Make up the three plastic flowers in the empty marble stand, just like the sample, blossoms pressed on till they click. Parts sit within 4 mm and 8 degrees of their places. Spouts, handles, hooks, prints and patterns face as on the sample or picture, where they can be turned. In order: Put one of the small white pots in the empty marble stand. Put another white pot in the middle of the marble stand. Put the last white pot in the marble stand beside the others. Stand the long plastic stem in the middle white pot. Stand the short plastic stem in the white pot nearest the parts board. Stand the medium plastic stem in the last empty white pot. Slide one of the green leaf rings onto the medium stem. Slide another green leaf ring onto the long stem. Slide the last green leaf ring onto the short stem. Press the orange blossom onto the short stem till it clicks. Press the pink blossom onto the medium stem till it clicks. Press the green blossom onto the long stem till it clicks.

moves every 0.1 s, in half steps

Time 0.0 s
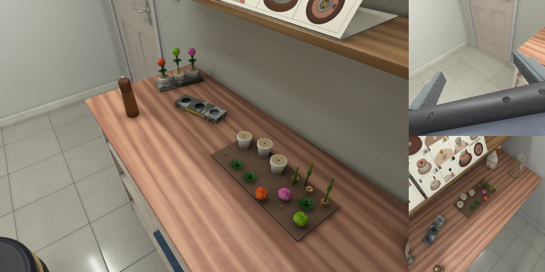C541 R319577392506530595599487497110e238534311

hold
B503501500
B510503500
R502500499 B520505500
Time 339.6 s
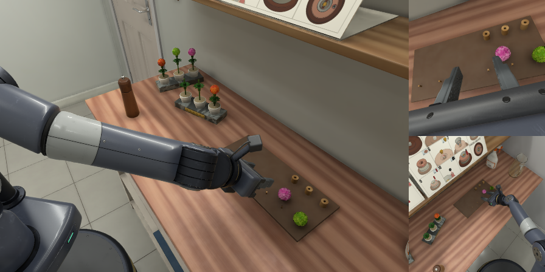C541 R529624352563565543557500418051e415546327

R546532431500506500500
R536528462
R525520488
R512508500
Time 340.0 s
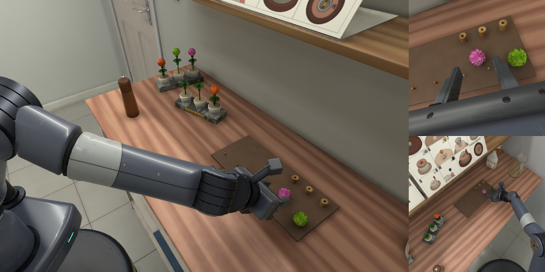C541 R536629345563565543556500417051e423552323

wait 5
R498498501
hold
R497498499
hold
hold
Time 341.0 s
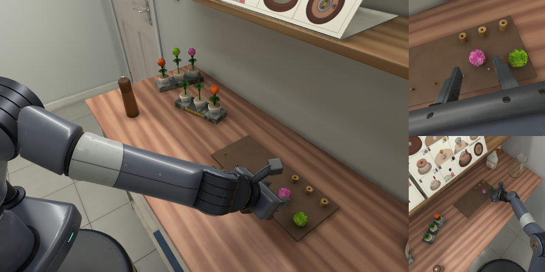C541 R536629345563565542556500417051e423552324

R507506505500500500496
R516516512
R525526516501500497496
R529530518
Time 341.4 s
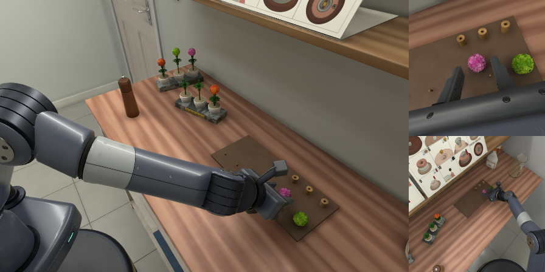C541 R540633347563565542556500417045e427555324

R522522515500500500500
R512512509
R504504503
hold
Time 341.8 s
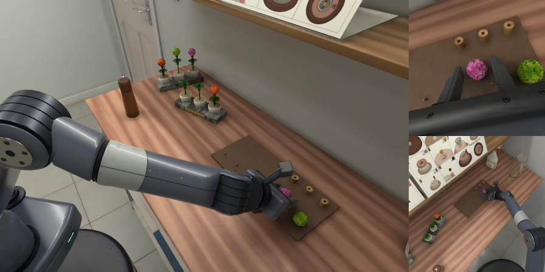C541 R543637350563565542556500417045e431559325

hold
R499496498500500500496
hold
R497498499500500500496
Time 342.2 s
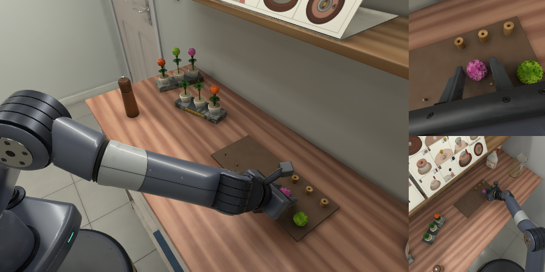C541 R543637350563565542556500417041e431559325

hold
R497498499502500499496
hold
R499498498500500500496
